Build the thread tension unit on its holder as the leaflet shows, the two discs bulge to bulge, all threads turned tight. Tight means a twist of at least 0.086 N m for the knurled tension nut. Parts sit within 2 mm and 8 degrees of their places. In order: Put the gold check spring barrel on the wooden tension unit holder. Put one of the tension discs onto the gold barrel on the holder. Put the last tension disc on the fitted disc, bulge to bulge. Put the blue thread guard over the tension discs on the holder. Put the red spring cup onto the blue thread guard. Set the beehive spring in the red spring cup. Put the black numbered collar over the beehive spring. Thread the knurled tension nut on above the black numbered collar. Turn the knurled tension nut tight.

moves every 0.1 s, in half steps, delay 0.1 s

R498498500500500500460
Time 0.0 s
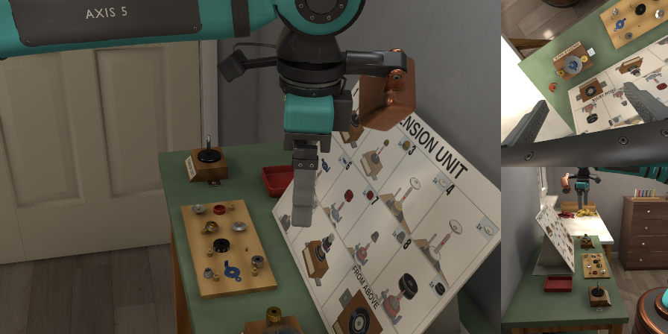C531 R515594393500600500508500600110

R495500506500494500460
R490506513500486500460
R485514525500474500460
R480524536500462500473
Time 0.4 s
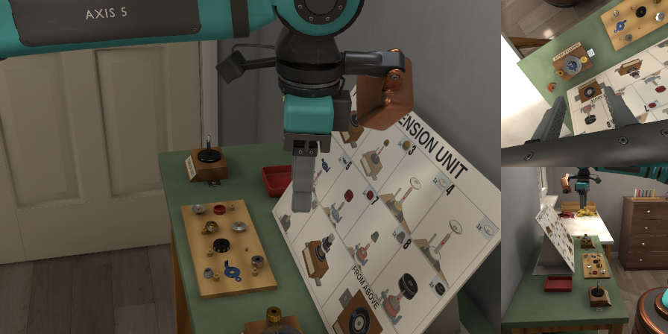C531 R514594394500600500504500600045

R475532547500456500500
R472536555500452500500
R469538559500450500500
R467538561500450500500
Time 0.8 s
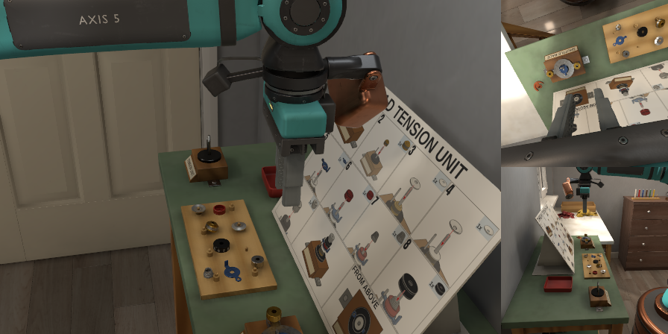C531 R511600401500600499480500598028

R467540561502450500500
R467542561502450500500
R467540561502450500500
R467540561500450498500
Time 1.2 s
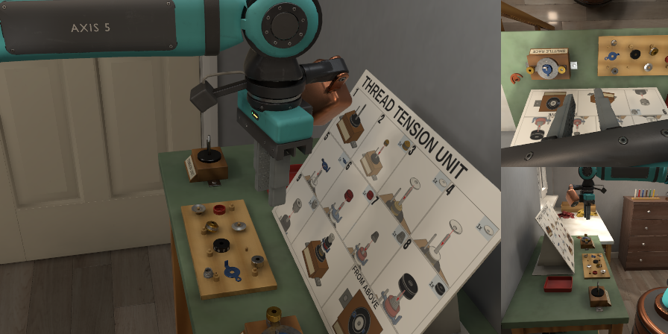C531 R506606411500600500454500589028

R467540561500450500500
R467540561500452500500
R469542561502452500500
R467540561502452500500
